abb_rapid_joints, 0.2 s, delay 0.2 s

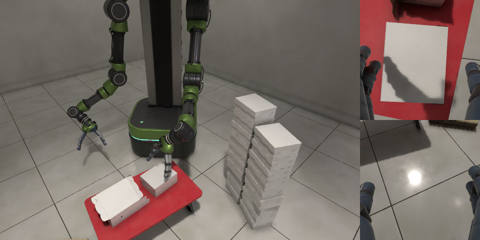R joints 59 2 62 44 -105 -18, 390 -391 237, 72 28 -63, 39 -92 5, 126, tips 0 -75 146, 12 74 147, -12 74 147. L joints -6 22 57 48 -88 35, 614 45 307, 36 -34 -87, -69 -73 0, 126, tips 0 75 145, 12 -74 146, -12 -64 150. Torso joints 197. Camera 1405 205 1093, -84 -5 -54, -6 100 0
T_ROB_R: MoveAbsJ [59.5,2.3,61.8,43.7,-104.8,-18.3], vmax, fine, tool0;
T_ROB_R: g_MoveTo 126.1;
T_ROB_R: Set_thumb [0.0,-74.8,145.6];
T_ROB_R: Set_index [11.5,73.6,146.7];
T_ROB_R: Set_middle [-11.5,73.6,146.7];
T_ROB_L: MoveAbsJ [-5.6,22.2,56.6,47.6,-88.0,35.3], vmax, fine, tool0;
T_ROB_L: g_MoveTo 126.1;
T_ROB_L: Set_thumb [0.0,75.2,145.4];
T_ROB_L: Set_index [11.5,-74.3,146.5];
T_ROB_L: Set_middle [-11.5,-64.4,149.9];
Set_torso [197.0];

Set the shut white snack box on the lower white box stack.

T_ROB_R: MoveAbsJ [59.4,2.3,61.7,43.7,-104.7,-18.3], vmax, fine, tool0;
T_ROB_L: MoveAbsJ [-4.5,23.1,55.0,47.4,-88.2,34.5], vmax, fine, tool0;
T_ROB_L: Set_index [11.5,-74.1,146.5];
T_ROB_L: Set_middle [-11.5,-73.8,147.0];
